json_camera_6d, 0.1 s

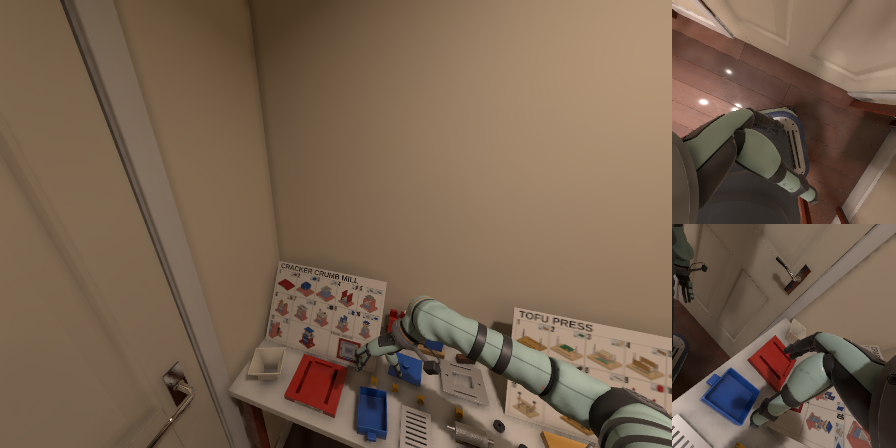R 104 358 549, 2 92 39, -98 -6 20, 81, tips 13 -10 103, 18 89 104, 3 90 105. L -247 904 411, 48 17 86, 33 -94 0, 81, tips 13 10 103, 18 -89 104, 3 -90 105. Base. Head -18 24. Camera 1610, 0 -91 -41
{"right": {"position": [0.104, 0.358, 0.549], "rotation": [-0.208, 0.383, -0.900, -0.978, -0.058, 0.201], "gripper": 0.081, "thumb": [0.013, -0.010, 0.103], "index": [0.018, 0.089, 0.104], "middle": [0.003, 0.090, 0.105]}, "left": {"position": [-0.247, 0.904, 0.411], "rotation": [-0.810, -0.284, 0.513, 0.332, -0.943, 0.002], "gripper": 0.081, "thumb": [0.013, 0.010, 0.103], "index": [0.018, -0.089, 0.104], "middle": [0.003, -0.090, 0.105]}, "base": [0.000, 0.000, 0.000], "head": [-0.308, 0.419]}

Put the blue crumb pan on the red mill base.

{"right": {"position": [0.111, 0.385, 0.548], "rotation": [-0.185, 0.396, -0.899, -0.983, -0.071, 0.171], "gripper": 0.081, "thumb": [0.013, -0.010, 0.103], "index": [0.018, 0.089, 0.104], "middle": [0.003, 0.090, 0.105]}, "left": {"position": [-0.247, 0.903, 0.411], "rotation": [-0.810, -0.283, 0.514, 0.332, -0.943, 0.003], "gripper": 0.081, "thumb": [0.013, 0.010, 0.103], "index": [0.018, -0.089, 0.104], "middle": [0.003, -0.090, 0.105]}, "base": [0.000, 0.000, 0.000], "head": [-0.308, 0.419]}
